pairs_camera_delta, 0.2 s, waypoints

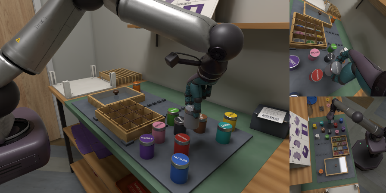R 150 40 553, 1 93 37, -1 -37 93, 41, tips 15 17 124, 24 73 125, 6 71 125, -10 41 57, -22 41 52. Base. Camera 394, -1 -93 -37

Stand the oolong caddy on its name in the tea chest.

position x=-128 y=-16 z=+41 rotation rx=-0.2 ry=+0.7 rz=+0.9 grip=-14 thumb thumb_x=+1 thumb_y=+16 thumb_z=-3 index index_x=-1 index_y=-8 index_z=-2 middle middle_x=+0 middle_y=-7 middle_z=-3 ring ring_x=-1 ring_y=+3 ring_z=-2 little little_x=+0 little_y=+0 little_z=+0 | base forward=+0 left=+0 turn_left=+0.0
